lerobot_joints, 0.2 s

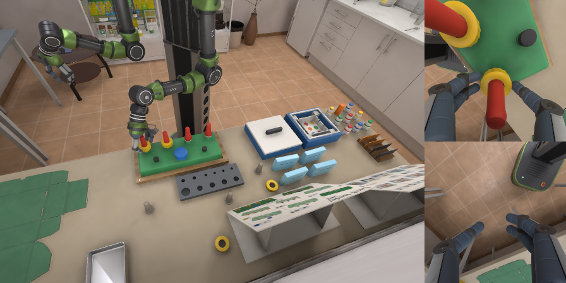R joints 20 -6 128 -29 -92 -141, 396 -390 212, 0 0 -100, -37 93 0, 37, tips 0 -28 146, 12 27 147, -12 26 147. L joints -18 -11 113 -20 -67 -148, 441 139 98, 0 0 -100, 98 20 0, 52, tips 0 36 145, 12 -33 146, -12 -34 146. Torso joints 773. Base. Camera 778 656 814, -56 -29 -78, -50 86 4
{"right_j1.pos": 19.8, "right_j2.pos": -6.4, "right_j3.pos": 128.2, "right_j4.pos": -28.7, "right_j5.pos": -92.3, "right_j6.pos": -140.5, "right_grip.pos": 30, "right_thumb_x.pos": 0.0, "right_thumb_y.pos": -28.0, "right_thumb_z.pos": 145.6, "right_index_x.pos": 11.5, "right_index_y.pos": 26.6, "right_index_z.pos": 146.7, "right_middle_x.pos": -11.5, "right_middle_y.pos": 26.3, "right_middle_z.pos": 147.0, "left_j1.pos": -18.0, "left_j2.pos": -11.3, "left_j3.pos": 113.0, "left_j4.pos": -20.0, "left_j5.pos": -67.1, "left_j6.pos": -148.3, "left_grip.pos": 41, "left_thumb_x.pos": 0.0, "left_thumb_y.pos": 35.7, "left_thumb_z.pos": 145.1, "left_index_x.pos": 11.5, "left_index_y.pos": -32.9, "left_index_z.pos": 146.2, "left_middle_x.pos": -11.5, "left_middle_y.pos": -33.9, "left_middle_z.pos": 146.2, "t1.pos": 772.6, "forward.pos": 0.0, "left.pos": 0.0, "turn_left.pos": 0.0}

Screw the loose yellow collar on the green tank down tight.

{"right_j1.pos": 19.8, "right_j2.pos": -6.4, "right_j3.pos": 128.2, "right_j4.pos": -28.7, "right_j5.pos": -92.3, "right_j6.pos": -140.5, "right_grip.pos": 30, "right_thumb_x.pos": 0.0, "right_thumb_y.pos": -28.9, "right_thumb_z.pos": 145.6, "right_index_x.pos": 11.5, "right_index_y.pos": 27.1, "right_index_z.pos": 146.8, "right_middle_x.pos": -11.5, "right_middle_y.pos": 26.2, "right_middle_z.pos": 147.0, "left_j1.pos": -22.8, "left_j2.pos": -6.5, "left_j3.pos": 108.6, "left_j4.pos": -36.8, "left_j5.pos": -85.9, "left_j6.pos": -114.1, "left_grip.pos": 41, "left_thumb_x.pos": 0.0, "left_thumb_y.pos": 35.2, "left_thumb_z.pos": 145.0, "left_index_x.pos": 11.5, "left_index_y.pos": -33.1, "left_index_z.pos": 146.2, "left_middle_x.pos": -11.5, "left_middle_y.pos": -34.4, "left_middle_z.pos": 146.3, "t1.pos": 772.6, "forward.pos": 0.0, "left.pos": 0.1, "turn_left.pos": 0.0}
